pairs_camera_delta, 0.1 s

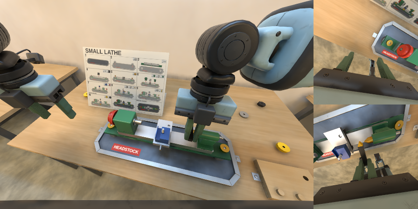R 93 83 286, -7 85 53, 97 18 -17, 11. L -297 29 319, 0 68 73, 100 0 1, 69. Base. Head 0 46. Camera 442, 0 -69 -72

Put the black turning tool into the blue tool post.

R: position x=-50 y=+14 z=-12 rotation rx=+0.0 ry=-0.3 rz=-0.4 grip=-11 | L: position x=+0 y=+0 z=+0 | base forward=+0 left=+0 turn_left=+0.0
